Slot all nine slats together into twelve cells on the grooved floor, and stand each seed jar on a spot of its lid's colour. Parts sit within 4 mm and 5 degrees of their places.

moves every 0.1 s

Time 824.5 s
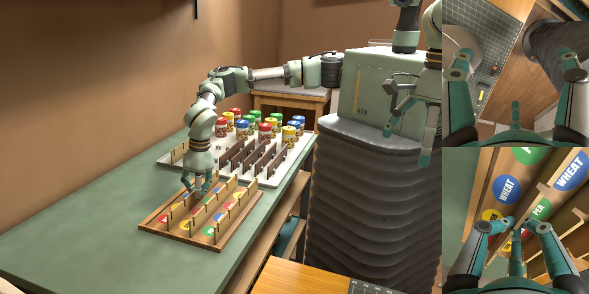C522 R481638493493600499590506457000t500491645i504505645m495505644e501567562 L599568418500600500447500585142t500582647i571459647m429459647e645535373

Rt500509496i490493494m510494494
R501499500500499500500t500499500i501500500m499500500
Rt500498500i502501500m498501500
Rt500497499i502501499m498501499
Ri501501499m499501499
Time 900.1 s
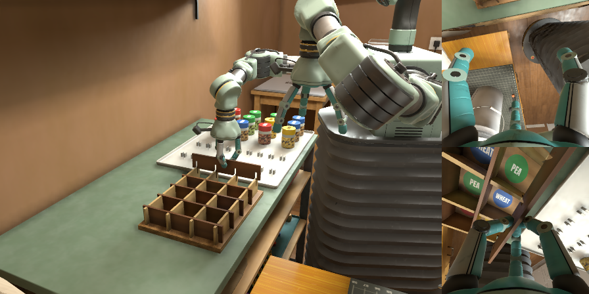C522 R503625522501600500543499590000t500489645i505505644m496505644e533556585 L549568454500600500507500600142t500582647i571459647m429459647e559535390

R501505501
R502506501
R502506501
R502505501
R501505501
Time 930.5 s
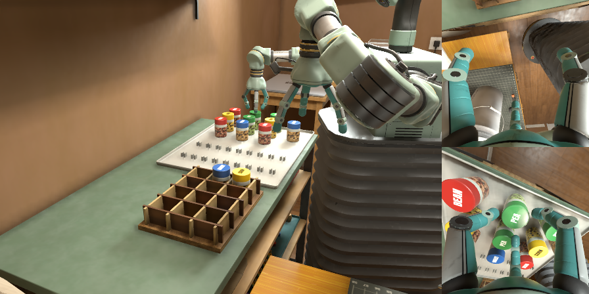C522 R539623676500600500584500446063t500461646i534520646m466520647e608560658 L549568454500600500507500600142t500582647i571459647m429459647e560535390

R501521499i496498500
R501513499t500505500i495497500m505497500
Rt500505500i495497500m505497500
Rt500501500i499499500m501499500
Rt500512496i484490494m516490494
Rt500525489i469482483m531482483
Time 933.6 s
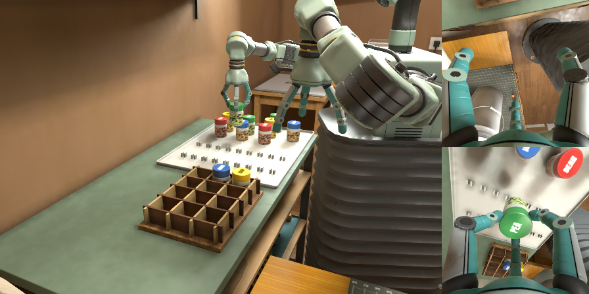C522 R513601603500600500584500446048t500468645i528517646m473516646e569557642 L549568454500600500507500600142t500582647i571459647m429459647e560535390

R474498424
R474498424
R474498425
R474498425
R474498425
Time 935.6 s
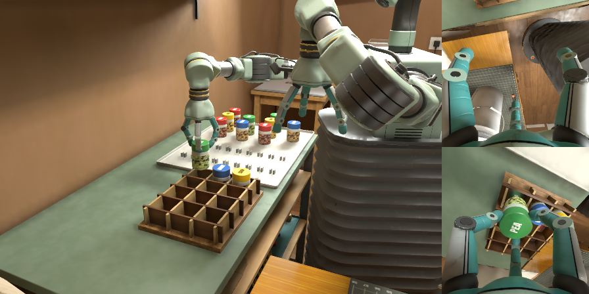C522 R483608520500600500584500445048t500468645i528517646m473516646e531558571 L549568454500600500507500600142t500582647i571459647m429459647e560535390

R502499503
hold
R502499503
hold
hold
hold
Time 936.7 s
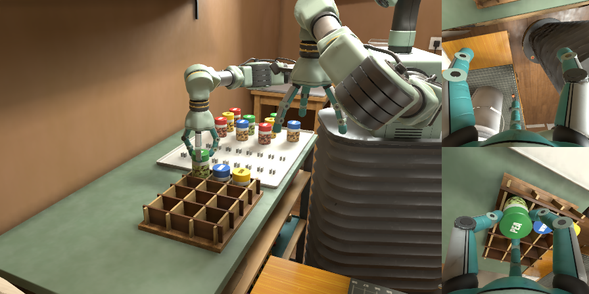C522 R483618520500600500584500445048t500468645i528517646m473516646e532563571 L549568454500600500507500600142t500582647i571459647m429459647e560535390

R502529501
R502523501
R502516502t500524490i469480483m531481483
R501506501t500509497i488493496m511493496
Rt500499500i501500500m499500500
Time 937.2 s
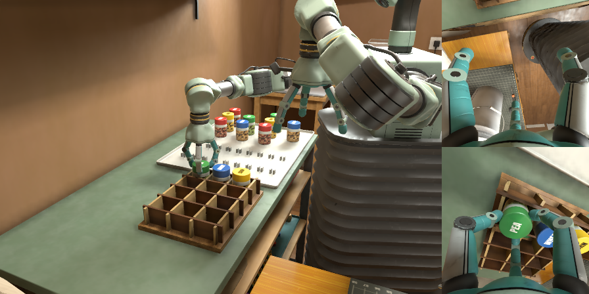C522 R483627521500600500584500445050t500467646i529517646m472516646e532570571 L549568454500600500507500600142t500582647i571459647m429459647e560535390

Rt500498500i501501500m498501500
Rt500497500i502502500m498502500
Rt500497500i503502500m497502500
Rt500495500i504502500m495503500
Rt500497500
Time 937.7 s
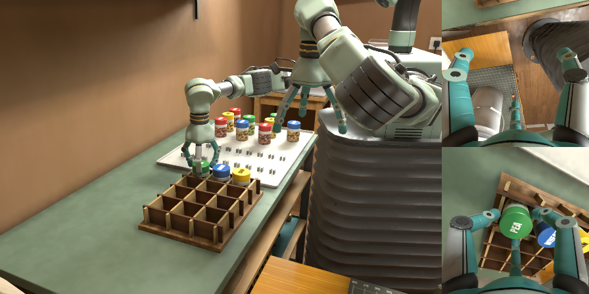C522 R483627520500600500584500445061t500462646i533520646m468519646e532570571 L549568454500600500507500600142t500582647i571459647m429459647e560535390

R502496501t500498501m497501500
R502486501
R502474504
R503461515
R505457530
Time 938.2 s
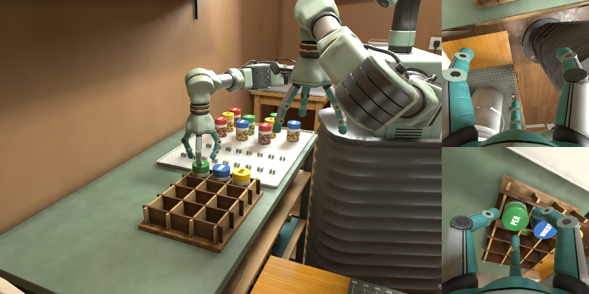C522 R483618523500600501584500445063t500461647i535520646m466520646e532565573 L549568454500600500507500600142t500582647i571459647m429459647e560535390

R507466552
R509481568
R510493578
R511498580
R511499580e523504559
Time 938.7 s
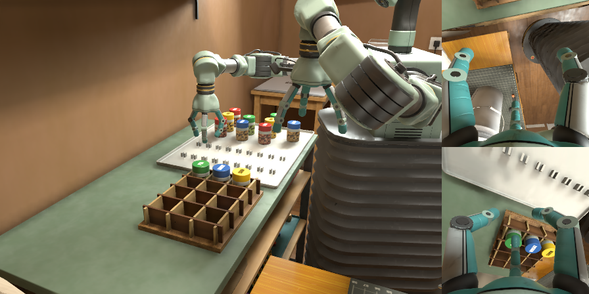C522 R487611553500600500584500445063t500461647i535520646m466520646e537559599 L549568454500600500507500600142t500582647i571459647m429459647e560535390

R511499580
R511499579
R511499579
R511499579
R511499580
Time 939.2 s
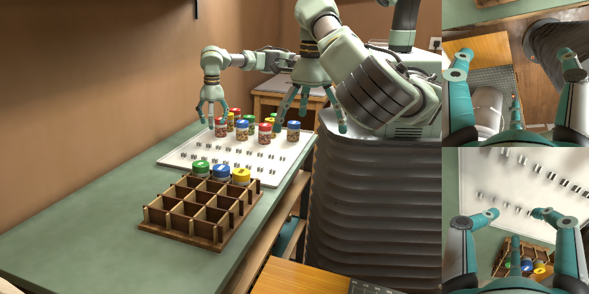C522 R491611589500600500584500445063t500461647i535520646m466520646e550559623 L549568454500600500507500600142t500582647i571459647m429459647e560535390

R510499580
R510499580500499500500
R510498579
R511498579
R511500578
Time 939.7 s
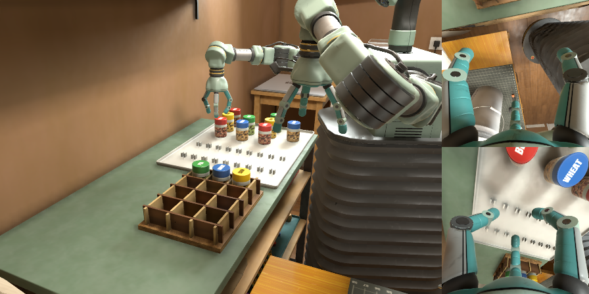C522 R495611624500600500584500446063t500461647i535520646m466520646e563557637 L549568454500600500507500600142t500582647i571459647m429459647e560535390

R511504577
R509512567
R508521555
R505524533
R503520517
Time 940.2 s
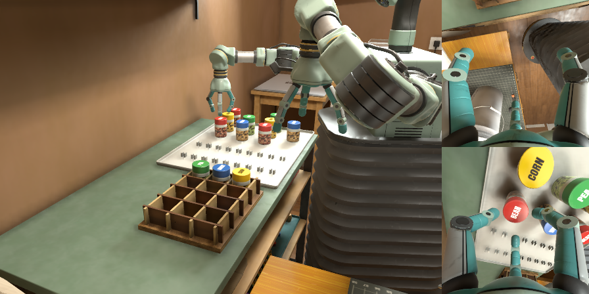C522 R498619650500600499584500446063t500461647i535520646m466520646e569559641 L549568454500600500507500600142t500582647i571459647m429459647e560535390

R501510504
hold
hold
hold
R502499499
hold
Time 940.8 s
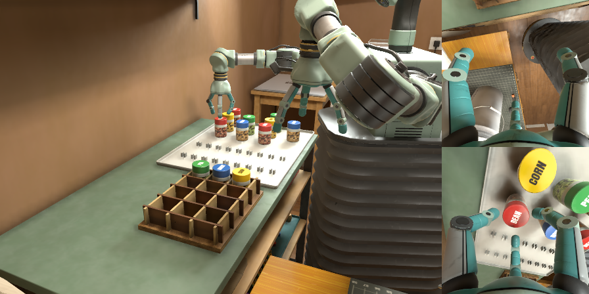C522 R498621650500600500584500446063t500461647i535520646m466520646e569560641 L549568454500600500507500600142t500582647i571459647m429459647e560535390

hold
R501498499
hold
R501498498
R501498497
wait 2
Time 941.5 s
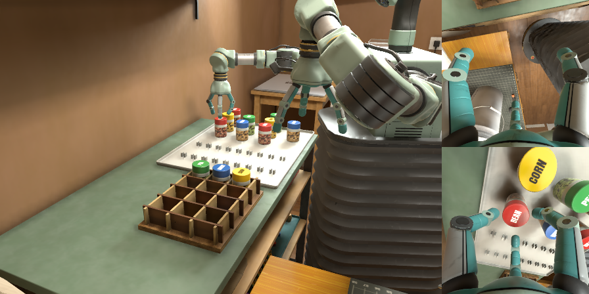C522 R498621650500600500584500446063t500461647i535520646m466520646e569560641 L549568454500600500507500600142t500582647i571459647m429459647e560535390

R501498499
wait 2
R501507500
R502515501t500504500i497498500m503498500
R502522500t500505500i496498500m504498500
R502521500t500505500i496498500m504498500
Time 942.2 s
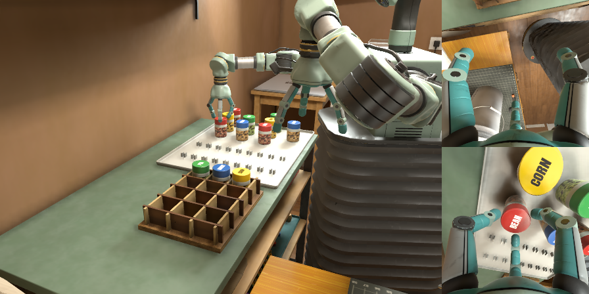C522 R498626650500600500584500446057t500464647i532519646m468518646e569563641 L549568454500600500507500600142t500582647i571459647m429459647e560535390

R501514499t500505500i496498500m504498500
Rt500505500i496498500m504498500
Rt500500499i500499500m504498500
Rt500512496i485491495m515491495
Rt500525489i470482485m529482485
Rt500535483i459477474m539477474
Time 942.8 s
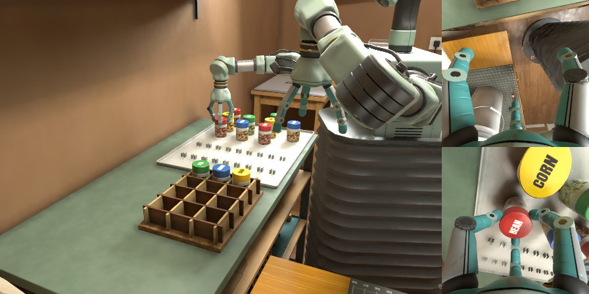C522 R498629650500600500584500446049t500468646i529517646m472516646e569565641 L549568454500600500507500600142t500582647i571459647m429459647e560535390

hold
Ri461477475
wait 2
R501488499
R501477499
R501461499
R502451499
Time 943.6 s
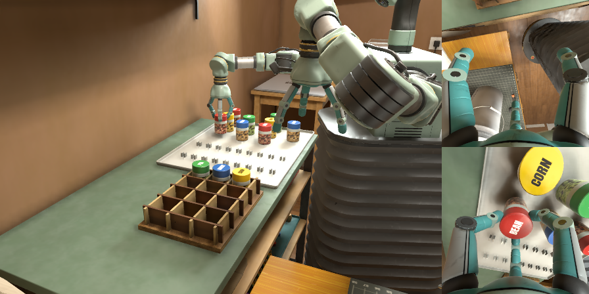C522 R498623650500600500584500446049t500469646i528517646m472517646e569562641 L549568454500600500507500600142t500582647i571459647m429459647e560535390

R502444499
R501445499
R501454499
R501466499
R501480499
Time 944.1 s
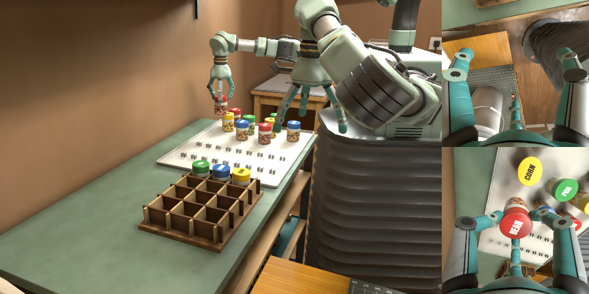C522 R498603650500600500584500446048t500469646i528517646m472517646e569550641 L549568454500600500507500600142t500582647i571459647m429459647e560535390

hold
hold
hold
B500500501
B500500511
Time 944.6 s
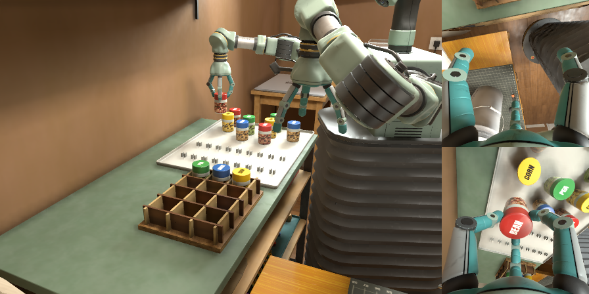C522 R498601650500600500584500446048t500469646i528517646m472517646e568549641 L549568454500600500506500600142t500582647i571459647m429459647e560535390

B500500528
B500500544
B500500549
B500500543
Rt500532484i462476474 B500500526
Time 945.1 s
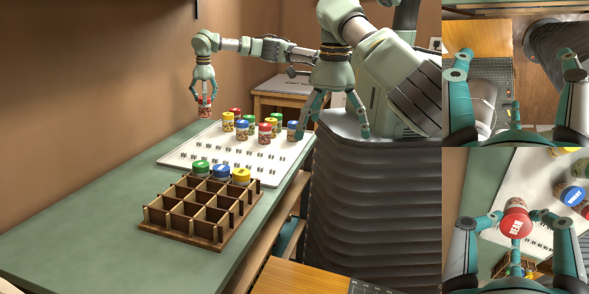C522 R480601629500600500591500459048t500469646i528517646m472517646e552549631 L558568443500600500492500600142t500582647i571459647m429459647e577535382

R502498501500501500500
hold
hold
hold
hold
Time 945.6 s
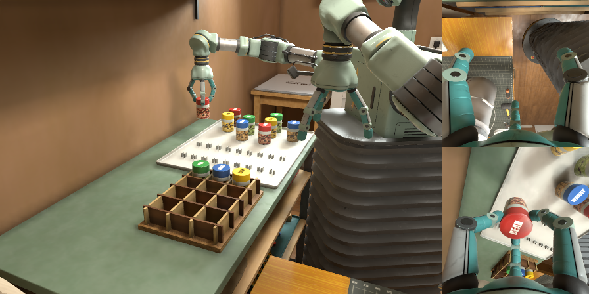C522 R479601629500600500591500459048t500469646i528517646m472517646e550549630 L559568443500600500492500600142t500582647i571459647m429459647e579535381

hold
hold
hold
R502498498
R504498488
R507498474
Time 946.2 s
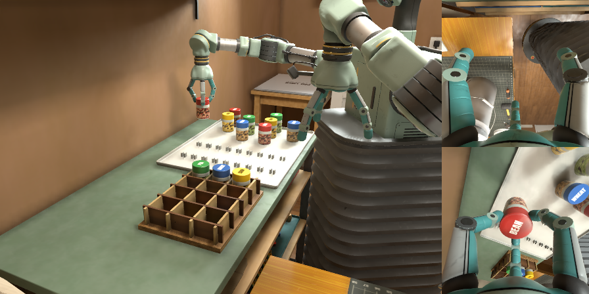C522 R479601628500600500591500459048t500469646i529517646m472517646e550549630 L559568443500600500492500600142t500582647i571459647m429459647e579535381

R511498454
R514497438
R516497427
R517498423500501500500
R517498422499502500500
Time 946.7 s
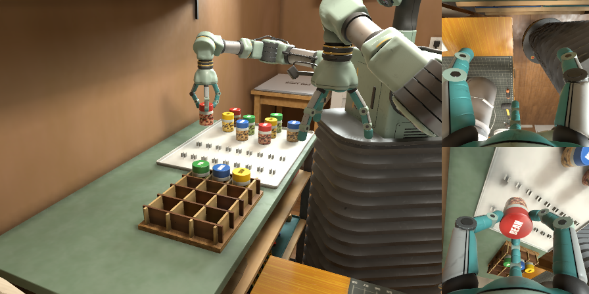C522 R485601602500600501591501458048t500469646i529517646m472517646e549551630 L559568443500600500492500600142t500582647i571459647m429459647e579535381

R517498422499503500500
R517498423499504500500
R517499423500504499500
R517498423500504499500
R517498422499504500500
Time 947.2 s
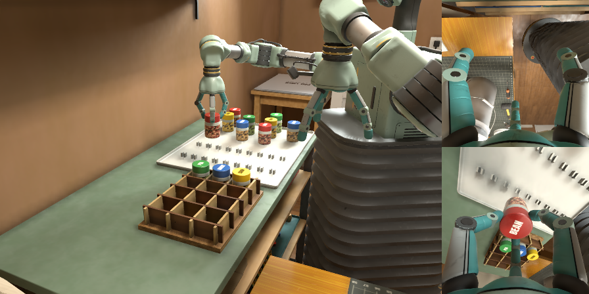C522 R492601568500600501589500454048t500469646i529517646m472517646e539553618 L559568443500600500492500600142t500582647i571459647m429459647e579535381

R517498422499504500500
R517499423499504500500e472510447
R517498423500503500500
R518499423500503500500
R517498423500503500500t500532485i462475475m538476474
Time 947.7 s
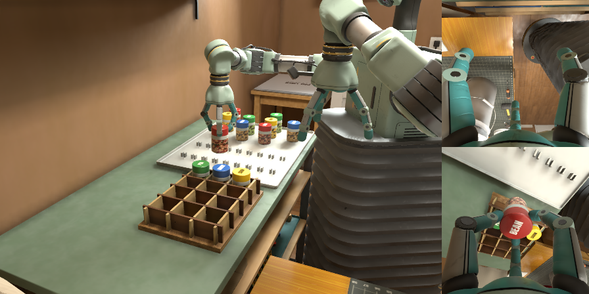C522 R499601533500600501586500449048t500469646i529517646m472517646e528555595 L559568443500600500492500600142t500582647i571459647m429459647e579534381

R517498423499503500500
R517498424
R517500425
R515507434
R513514445500501501500
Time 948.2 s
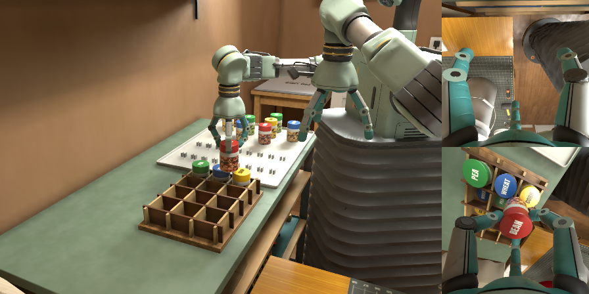C522 R505602499500600500584500446048t500469646i529517646m473517646e523556565 L559568443500600500492500600142t500582647i571459647m429459647e579534381

R508519466e502517465
R505517483e502517481
R502510497499500500500
R501502501
hold
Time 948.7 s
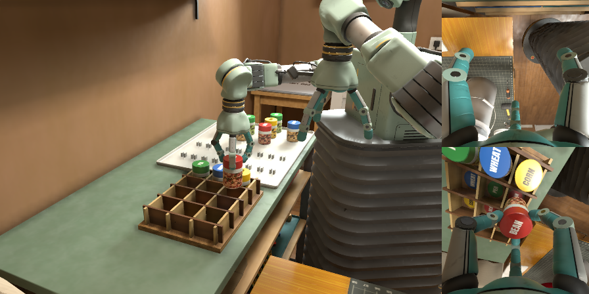C522 R507608489500600500584500446048t500469646i529517646m473517646e524561557 L559568443500600500492500600142t500582647i571459647m429459647e578535381

hold
hold
hold
hold
R501498502
R501498503
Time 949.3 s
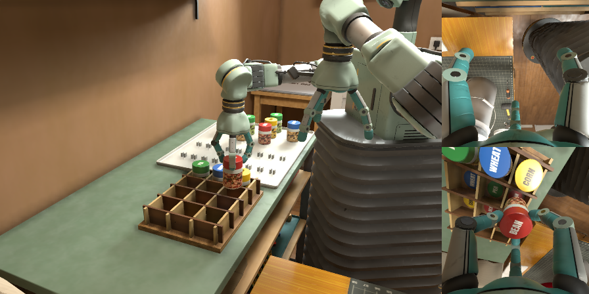C522 R507608489500600500584500446048t500469646i529517646m473517646e524562557 L559568443500600500492500600142t500582647i571459647m429459647e579535381

hold
hold
hold
R501508502
R501518502
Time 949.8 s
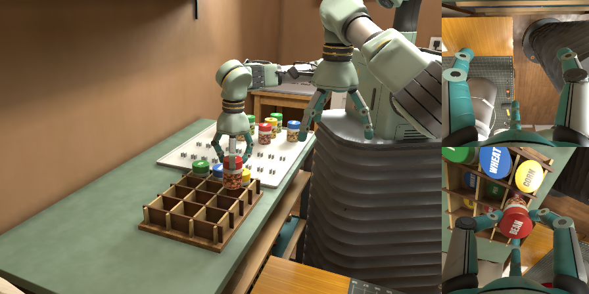C522 R507610490500600500584500446048t500469646i529517646m473517646e524562557 L559568443500600500492500600142t500582647i571459647m429459647e579535381

R501527502
R501530502
R501531502e503517500
R501530502e503514500
R501523501i462476474m537475474e503510500
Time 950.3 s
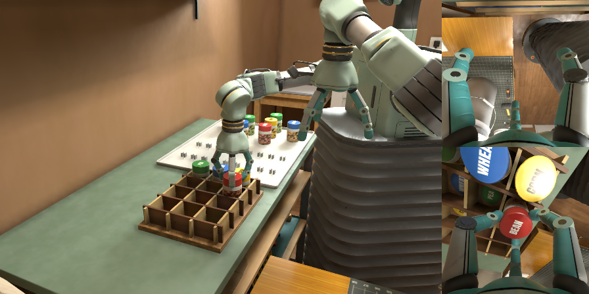C522 R507624490500600500584500446048t500469646i529517646m473517646e525570558 L559568443500600500492500600142t500582647i571459647m429459647e578534381

R501517501t500525490i469481483m529480483e502509499
Rt500509497i489493496m511493496
R501500501t500499500i501500500m500501500
Rt500498500i502501500m499501500
Rt500497500i502501500m498502500
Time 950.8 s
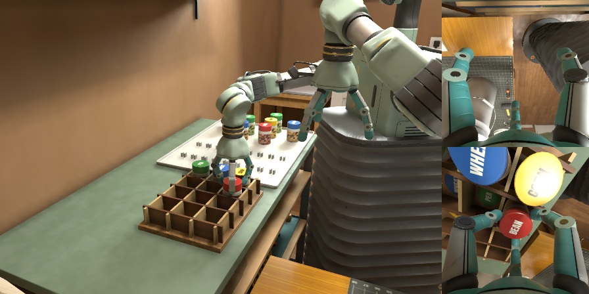C522 R507627490500600500584500446054t500466646i531518646m471518646e525572558 L559568443500600500492500600142t500582647i571459647m429459647e579534381

Rt500497500i503502500m497502500
Rt500495500i504502500m495502500
hold
R501496501i501501500
R501486501i500500501
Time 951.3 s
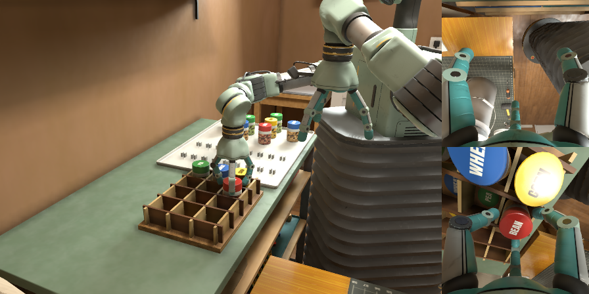C522 R507627490500600500584500446063t500461646i535520646m466520646e525572558 L559568443500600500492500600142t500582647i571459647m429459647e578534381

R501474503
R500461514t500500501
R498457529
R496466550
R494480566
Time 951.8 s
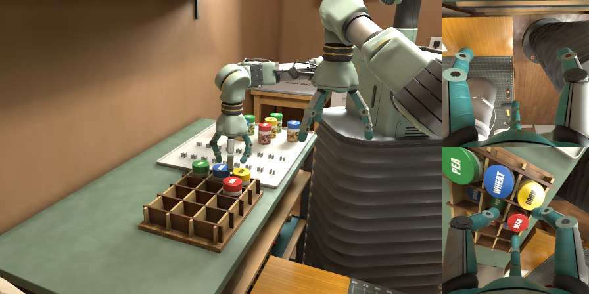C522 R506612501499600500584501446063t500460647i534520647m466520646e523562566 L559568442500600500492500600142t500582647i571459647m429459647e578534381

R493493576
R493497579
R493499578e516502566
R493499578
R494499578
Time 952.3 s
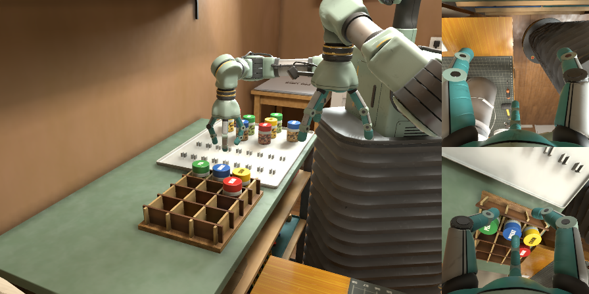C522 R503611532500600500584500446063t500460647i534520647m466520646e529561597 L559568443500600500492500600142t500582647i571459647m429459647e579534381

R495499579
R498499579
R501499579
R505498578
R509498578
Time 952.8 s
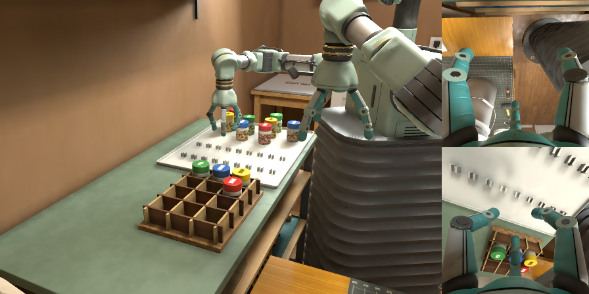C522 R502611571500600500584500446063t500460647i534520647m466520646e544559624 L559568443500600500492500600142t500582647i571459647m429459647e579534381

R515499577
R519499576
R525499574
R530499572
R535499569
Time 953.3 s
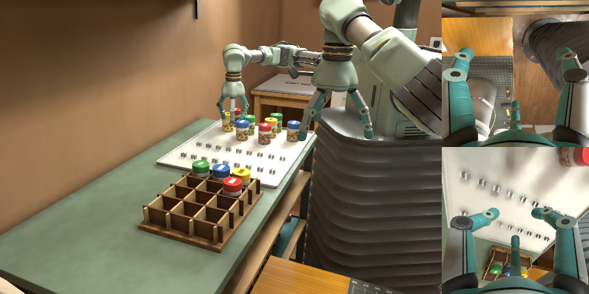C522 R510611601500600500584500446063t500460647i534520647m466520646e567557644 L559568443500600500492500600142t500582647i571459647m429459647e579534381

R539499567
R544498564
R549498561
R552499559
R554499557
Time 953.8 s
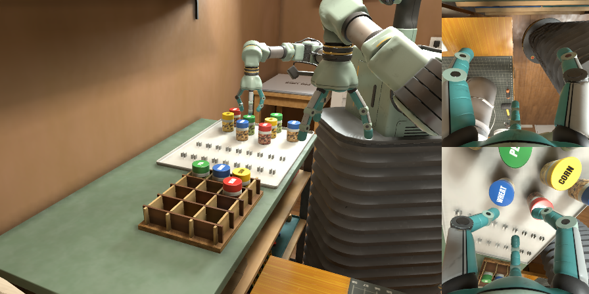C522 R530611630499600500584500446063t500460647i534520647m466520646e596555656 L559568443500600500492500600142t500582647i571459647m429459647e579534381

R554499556
R555498555
R555500556
R554504554e554497497
R547513547e544498495
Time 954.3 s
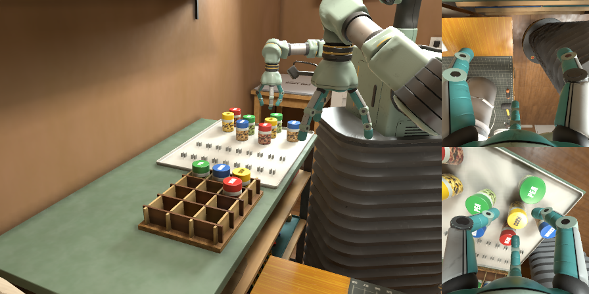C522 R556612657500600500584500446063t500460647i534520647m466520646e625552657 L559568443500600500492500600142t500582647i571459647m429459647e579534381

R537522537e530502496
R523524523e517502497
R511519511
R504511502
hold
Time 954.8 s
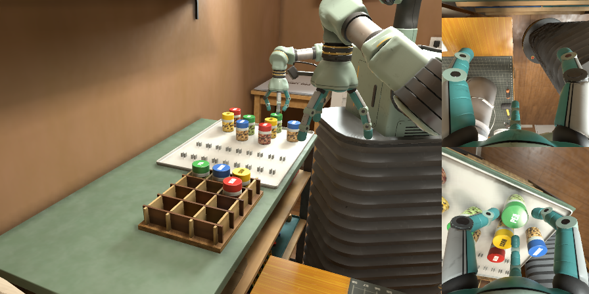C522 R564621666500600500584500446063t500460647i534520647m466520646e633553656 L559568443500600500492500600142t500582647i571459647m429459647e579534381

hold
hold
hold
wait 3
R500498497
hold
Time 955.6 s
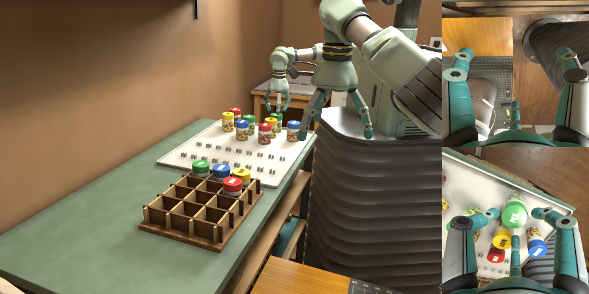C522 R564621665500600500584500446063t500460647i534520647m466520646e633553656 L559568443500600500492500600142t500582647i571459647m429459647e578534381

hold
hold
R501507499
R500515498t500505500i496498500m503498501
R500522498t500506500i495497500m504498501
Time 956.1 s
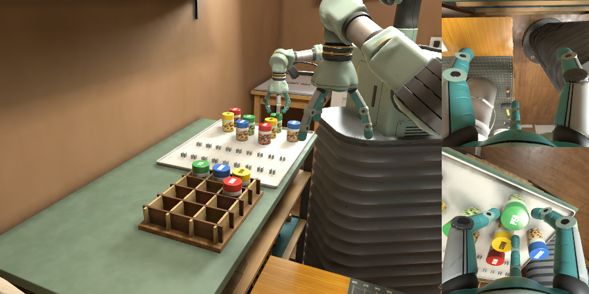C522 R563625665500600500584500446060t500463647i533519647m467519647e633553656 L559568443500600500492500600142t500582647i571459647m429459647e578534381

R500520499t500506500
R501513499t500503500i495497500m505497500
R501505499t500500499i499500500m505497500
Rm505497500
Rt500509498i490494497m508495497
Rt500523493i474484488m524486489
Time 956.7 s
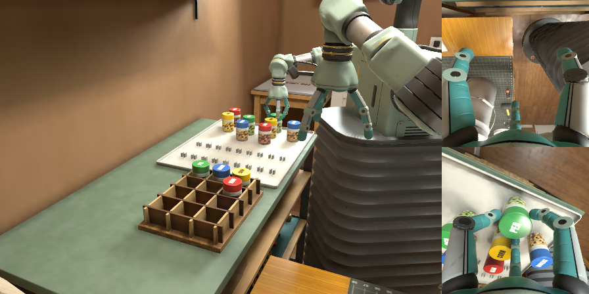C522 R563629665500600500584500446052t500465646i530518647m472516647e631554656 L559568443500600500492500600142t500582647i571459647m429459647e579534381

Rt500534485i461477476m536479477
Rt500535482i459476472m539477473
Ri460475472
R501498499t500534483
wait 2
R501486499
R501471499
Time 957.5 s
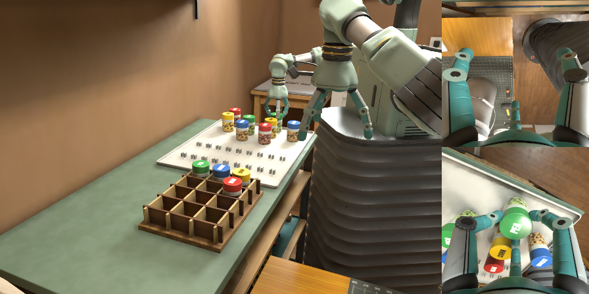C522 R563628665500600500584500446048t500469646i528518646m473517646e632554656 L559568443500600500492500600142t500582647i571459647m429459647e579534381

R500449497e504493499
R498436491e501491499
R490434475e492490501
R483445456e480492503
R475464439e467499505
